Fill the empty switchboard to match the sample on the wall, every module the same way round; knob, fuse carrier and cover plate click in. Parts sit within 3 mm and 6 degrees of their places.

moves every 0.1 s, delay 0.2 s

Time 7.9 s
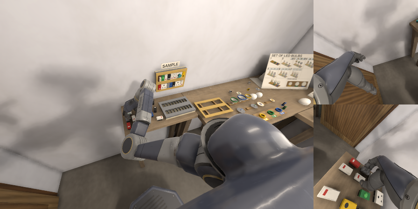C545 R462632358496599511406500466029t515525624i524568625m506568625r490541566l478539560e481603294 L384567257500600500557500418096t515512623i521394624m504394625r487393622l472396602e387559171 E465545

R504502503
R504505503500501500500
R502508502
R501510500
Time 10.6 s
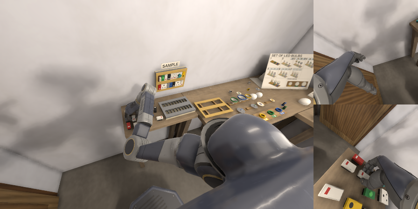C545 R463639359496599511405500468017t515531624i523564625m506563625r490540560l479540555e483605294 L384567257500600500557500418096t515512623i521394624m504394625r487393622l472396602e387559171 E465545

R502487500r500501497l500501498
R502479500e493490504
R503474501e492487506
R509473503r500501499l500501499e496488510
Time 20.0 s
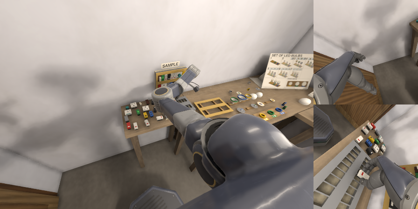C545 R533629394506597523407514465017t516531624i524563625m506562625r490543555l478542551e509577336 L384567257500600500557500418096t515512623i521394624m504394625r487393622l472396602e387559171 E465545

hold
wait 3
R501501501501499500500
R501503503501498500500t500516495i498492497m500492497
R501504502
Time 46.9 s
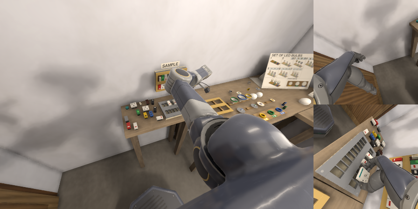C545 R549629400501594533407513465040t515519624i524574625m506573626r490542556l478542551e523558343 L384567257500600500557500418096t515512623i521394624m504394625r487393622l472396602e386559171 E465545

hold
R501502499
R501504500501501501500
R500504500
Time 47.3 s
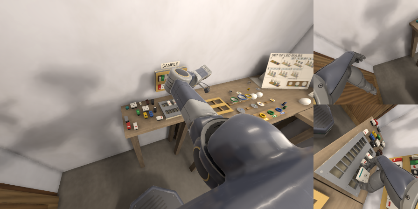C545 R548629400501594533407513465040t515519624i524574625m506573626r490542556l478542551e523558343 L384567257500600500557500418096t515512623i521394624m504394625r487393622l472396602e386559171 E465545

R500503499
R500501497
R501500496
R500499496
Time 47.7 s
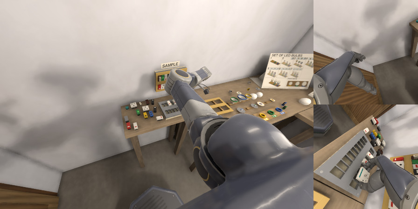C545 R548631400500594533407512466040t515519624i524574625m506573626r490542556l478542551e523559343 L384567257500600500557500418096t515512623i521394624m504394625r487393622l472396602e386559171 E465545

R499500498499500501500
R500501500496500503500
R502502502493500505500t502518497i499492498r500501500l500500499
R503503503493500506500
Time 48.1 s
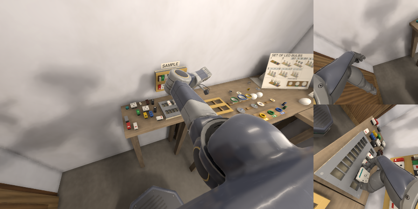C545 R548631400499595532406511466040t514518624i524574625m506573625r490542556l478542551e523559343 L384567257500600500557500418096t515512623i521394624m504394625r487393622l472396602e387559171 E465545

R503503502494500506500
hold
R501500499499500501500
R500499499
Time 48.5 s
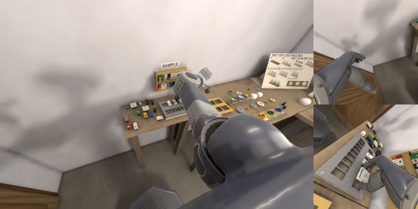C545 R549633400491597523406500466040t515518624i523574625m506573625r490543556l478542551e533563344 L384567257500600500557500418096t515512623i521394624m504394625r487393622l472396602e386559171 E465545

hold
R500500499t501514498i499494499m500493498
R500502499t500505500i500498500m500498500
R500503499t500499500i500501500m500501500
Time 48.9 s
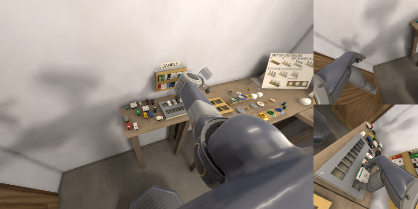C545 R549633401491597522406499466040t515518624i523573625m506573625r490543556l478542551e534563344 L384567257500600500557500418096t515512623i521394624m504394625r487393622l472396602e386559171 E465545

R501502499t500498500i500502500m500502500
Rt500497500i500504500m500503500
Rt500496500i500504500m500504500
R500498499t500497500i500504500m500505500r500498503l501499504
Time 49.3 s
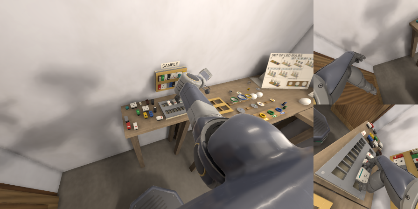C545 R549634401491597522406499466045t515516625i523575625m506575626r490543556l478542551e534564344 L384567257500600500557500418096t515512623i521394624m504394625r487393622l472396602e386559171 E465545

R500494499r500497504l500499503e500494500
R500489499r500499505l501498506e499491500
R500485499r500499503l500499503e498490500
R500484499t500501500r500500502
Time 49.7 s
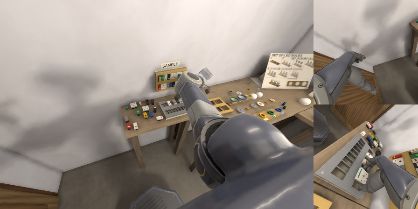C545 R549633401491597522406500466052t515513625i523579625m506580626r490541559l478541554e534563344 L384567257500600500557500418096t515512623i521394624m504394625r487393622l472396602e386559171 E465545

R500489499r500500502l500500502
Rr500500502
Rr500500502
Rr500500502l501500502
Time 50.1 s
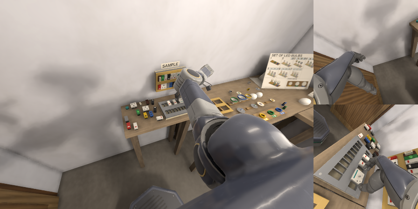C545 R548628401491597522406500466052t515513625i523580625m506580626r490541562l478540557e534559344 L384567257500600500557500418096t515512623i521394624m504394625r487393622l472396602e386559171 E465545

R499500498t500504500i500496501m500495500r500500503
R491499496498502499500t500511500i500489501m500489500
R480499493495504498500t500505499i500498500m500497499r500500501
R467499488491506497500t500502500i500497500m500497500
R457499485489508497500t500504500i500496500m500496500
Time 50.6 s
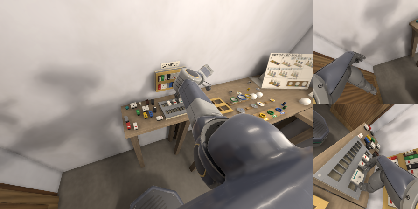C545 R547628400492597521406499467044t515517625i523576626m506576626r490540566l479539559e531559344 L384567257500600500557500418096t515512623i521394624m504394625r487393622l472396602e386559171 E465545

R452499483488509497500t500503500i500494500m500495500e461492490
R451499482487510497500t500504500
R451499483486510497500t500505499i500496499m500497499
R452499484486509498500t501511498i500494499m500495499r500500497l500500498
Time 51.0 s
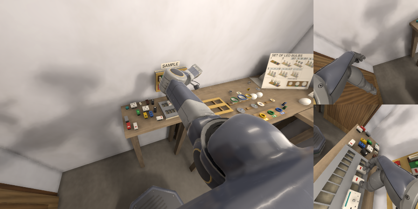C545 R529628394498600506402499478033t515522624i523570626m506570626r490540566l479539559e515556341 L384567257500600500557500418096t515512623i521394624m504394625r487393622l472396602e387559171 E465545

R456500484487509499500t500501500i500501500m500499500r500499500l500499500e478499490
R461502486489508500500m500501501r500500501e483498491
R470505489492506500500l500500501e488500493
R480509492494504500500
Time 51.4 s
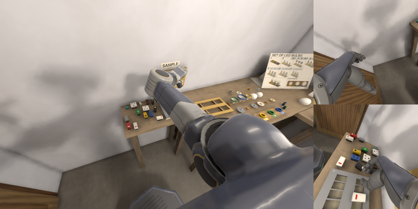C545 R508628386501599485400500493021t515530623i523565625m506566625r490540564l479539558e502555335 L384567257500600500557500418096t515512623i521394624m504394625r487393622l472396602e387559171 E465545

R490510496m500501500
R498510499
hold
R502501499
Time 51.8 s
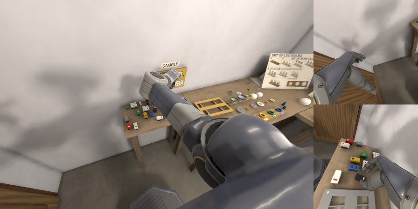C545 R498630382500597476400500499028t515525624i523569625m506568626r490540566l478539559e498557333 L384567257500600500557500418096t515512623i521394624m504394625r487393622l472396602e387559171 E465545

hold
hold
R501504498500499500500
R501509497500497500500
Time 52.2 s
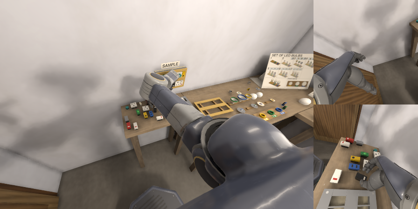C545 R498633382500597476400500499029t515525624i523569626m506569626r490540566l478539559e498557333 L384567257500600500557500418096t515512623i521394624m504394625r487393622l472396602e387559171 E465545

R501511497
R501511499
R501509500
R501506499
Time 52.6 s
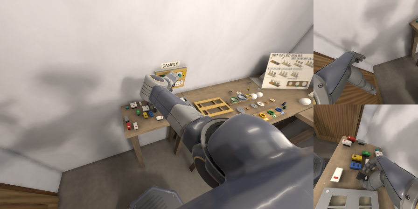C545 R498636381501597476400500496029t515525624i523569626m506569626r490540566l478539559e498560333 L384567257500600500557500418096t515512623i521394624m504394625r487393622l472396602e387559171 E465545

R501502499
hold
hold
Rt500505500i500495500m500494500
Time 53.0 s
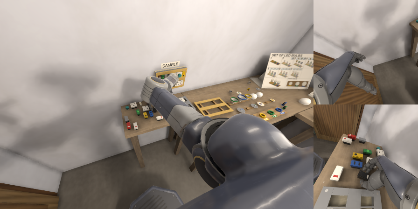C545 R498639381501597476400500496029t515525624i523569626m506569626r490540566l478539559e499562333 L384567257500600500557500418096t515512623i521394624m504394625r487393622l472396602e387559171 E465545

hold
Ri500494500
Rt500504500i500494500m500494500
Rt500499500i500497500m500499500
Rt501506498i500497499m500497498r500500499
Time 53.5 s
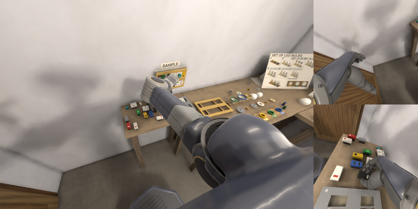C545 R498639381501597476400500496021t515529624i523564626m506564626r490540566l478539559e499562333 L384567257500600500557500418096t515512623i521394624m504394625r487393622l472396602e387559171 E465545

Rt501514496i499495498m500495497r500500497l501500498
Rt502519494i499493497m499492496
Rr500500497l501501497
Rt502517495i499492497r500500497
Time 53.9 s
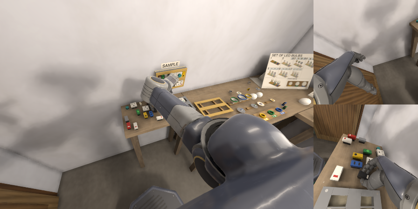C545 R498639381501597476400500496018t515530624i524563626m507563625r490540565l479539558e499562333 L384567257500600500557500418096t515512623i521394624m504394625r487393622l472396602e387559171 E465545

Rm500492497r500500497l501500498
Rr500500497l500500498
hold
R501494500r500500497l500500498
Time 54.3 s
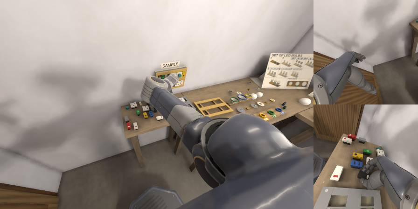C545 R498639381501597476400500496017t515530624i524563625m506562625r490540561l479540555e499562333 L384567257500600500557500418096t515512623i521394624m504394625r487393622l472396602e387559171 E465545

R501485500
R501477499r500501497l500501498
R501473498499502500500e498484499
R505475499499507500500e498481497
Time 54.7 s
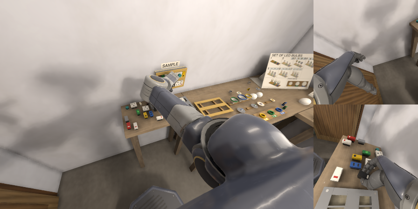C545 R498635381501597476400500496017t515530624i524563625m506562625r490540559l479540553e498560333 L384567257500600500557500418096t515512623i521394624m504394625r487393622l472396602e387559171 E465545

R510481499500515500500r500501499l500501499
R514488499499521499500
R517494500499525499500
R518498500499526499500r499501499l500500499e496491496
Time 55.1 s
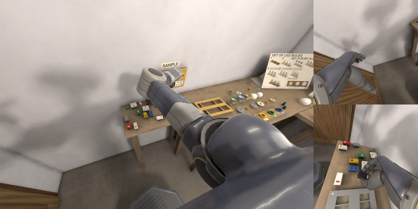C545 R500626381498597476400500509017t515530624i524563625m506562625r490541557l478541552e497552331 L384567257500600500557500418096t515512623i521394624m504394625r487393622l472396602e387559171 E465545

R518498499499526499500e496488495
R518498499499527499500
R518499499499527499500
R518499499498526499500
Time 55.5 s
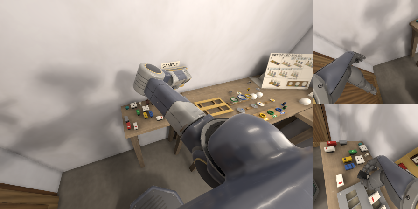C545 R508624381489597477414502551017t515530624i524563625m506562625r490542556l478542551e494548329 L384567257500600500557500418096t515512623i521394624m504394625r487393622l472396602e387559171 E465545

R518499499498526499500e495492494
R517499499499527500500e494491493
R517499499499527500500e494493493
R518499498499526500500e492495492
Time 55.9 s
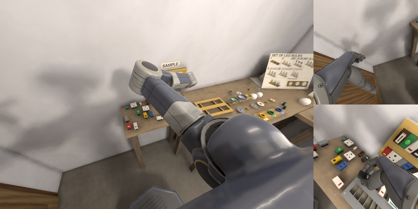C545 R516624381481596481442505581017t515530624i524563625m506562625r490542556l478542551e492544327 L384567257500600500557500418096t515512623i521394624m504394625r487393622l472396602e387559171 E465545

R517499498499526500500e493495492
R517499499499527500500
R517499499498526500500
R518498499498526500500e492496491
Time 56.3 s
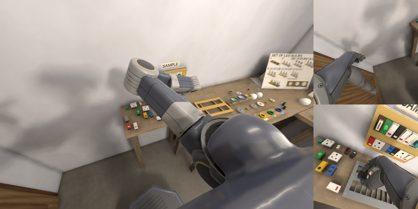C545 R523623381474596489480506598017t515530624i524563625m506562625r490542556l478542551e489542323 L384567257500600500557500418096t515512623i521394624m504394625r487393622l472396602e387559171 E465545

R517499498499527501500e493495491
R517499498500527501500e493495490
R517499498499526501500e492496490
R516499498499526501500e494496491
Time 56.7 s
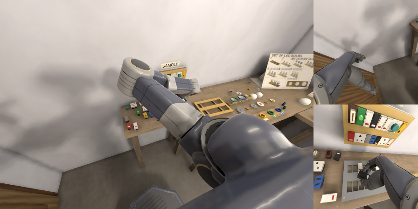C545 R530623381470595499521508597017t515530624i524563625m506562625r490542556l478542551e486540319 L384567257500600500557500418096t515512623i521394624m504394625r487393622l472396602e387559171 E465545

R517499499499527501500e495494492
R517499499499527501500e496494493
R517499498500527501500e498494494
R516499498500526501500
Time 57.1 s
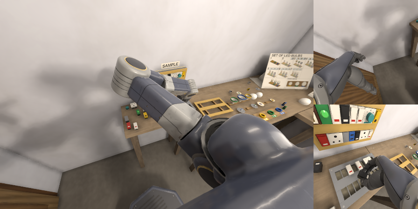C545 R537623381470595510559510580017t515530624i524563625m506562625r490542556l478542551e483537316 L384567257500600500557500418096t515512623i521394624m504394625r487393622l472396602e387559172 E465545

R515499499500525501500
R514500499500523501500
R513502499500521501500
R510507499500516501500e497512502
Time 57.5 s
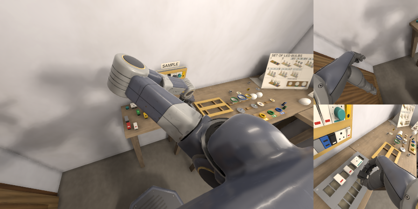C545 R543622381474594520582511556017t515530624i524563625m506562625r490542556l478542551e482535313 L384567257500600500557500418096t515512623i521394624m504394625r487393622l472396602e387559172 E465545

R505514499500508501500e500511505
R503516499500504501500
R502513499
R501509499
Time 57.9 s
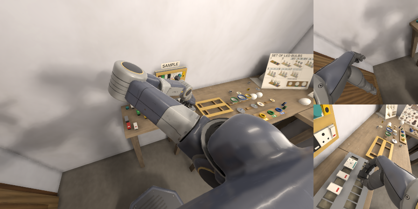C545 R547627381478594525593512535017t515530624i524563625m506562625r490542556l478542551e481540314 L384567257500600500557500418096t515512623i521394624m504394625r487393622l472396602e387559172 E465545

hold
hold
R501499500
hold
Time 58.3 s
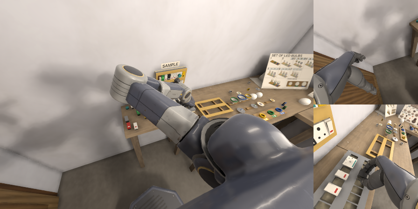C545 R548630381478594526593513534017t515530624i524563625m506562625r490542556l478542551e481543315 L384567257500600500557500418096t515512623i521394624m504394625r487393622l472396602e387559172 E465545

R500501500
R500502500500499500500
R500503501
R500504500
R501503498
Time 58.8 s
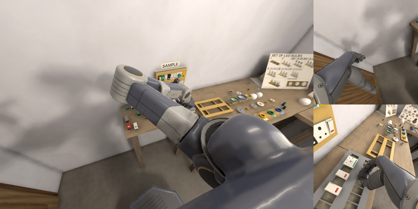C545 R547630381478594525593513534017t515530624i524563625m506562625r490542556l478542551e481543315 L384567257500600500557500418096t515512623i521394624m504394625r487393622l472396602e387559172 E465545

R502501497
R504500497
R504500499
R502501500500500497500
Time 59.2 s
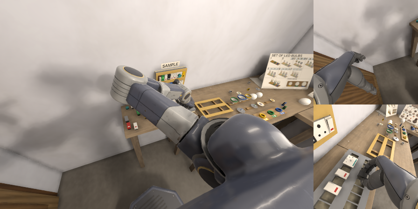C545 R547631381478594525593513535017t515530624i524563625m506562625r490542556l478542551e481544315 L384567257500600500557500418096t515512623i521394624m504394625r487393622l472396602e387559172 E465545

R499502501499500493500
R497502500498500492500
R496503500498500492500
R497502501499500493500e490518489
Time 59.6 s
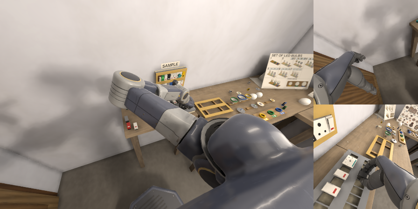C545 R548632381484596524594507534017t515530624i524563625m506562625r490542556l478542551e479546314 L384567257500600500557500418096t515512623i521394624m504394625r487393622l472396602e387559172 E465545

hold
hold
hold
hold
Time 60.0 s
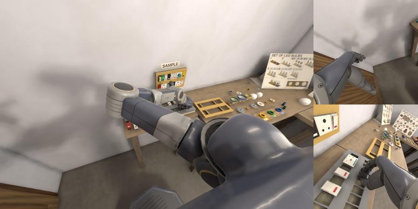C545 R547633381492597523594500534017t515530624i524563625m506562625r490542556l478542551e475553310 L384567257500600500557500418096t515512623i521394624m504394625r487393622l472396602e387559172 E465545

hold
R501501500
hold
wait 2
R501502500t501508498i499496499m500496499
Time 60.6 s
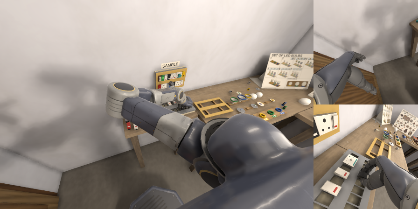C545 R547633381492597523594500534017t515530624i524563625m506562625r490542556l478542551e475553310 L384567257500600500557500418096t515512623i521394624m504394625r487393622l472396602e387559172 E465545

R501505500t501500500i500499500m500499500
Rt500498500i500502500m500501500
Rt500497500i500503500m500503500
R501500499t500497500i500504500m500504500
hold
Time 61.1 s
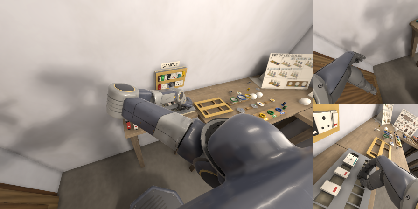C545 R547634381492597523594500534020t515529624i524564625m507563626r490542556l478542551e475554310 L384567257500600500557500418096t515512623i521394624m504394625r487393622l472396602e387559172 E465545

Ri500502500m500503500r500499502l501499502
R501498500t500497500i500503500m500504500r500499504l500499503
R501490500t500489500i500511500m500512500r501497505l501497504
R499483499500499500500t500488500i500512500r500499506l501499505
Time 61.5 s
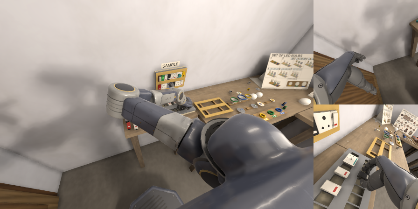C545 R547634381492597523594500534027t515526624i524567625m507567626r490542556l478541551e475554310 L384567257500600500557500418096t515512623i521394624m504394625r487393622l472396602e387559172 E465545

R489481494499493499500t500491500i500509500e496482489
R477484488498486499500m500503500r500501503l500500503e495471482
R466491483497480499500r500500502e495468477
R459497481496476498500r500500502l500500502e496470475
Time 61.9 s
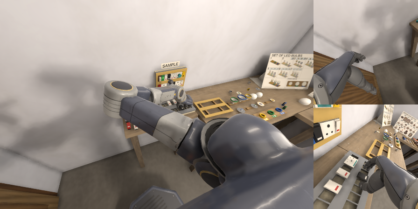C545 R544628380491597522592499539049t515515624i524579625m507579626r490540563l479539557e474549307 L384567257500600500557500418096t515512623i521394624m504394625r487393622l472396602e387559171 E465545

R456501480497474497500r500500502e493482471
R456502480497474497500e487500465
R456502479497474497500e484513460
R455501479497474497500e485521458
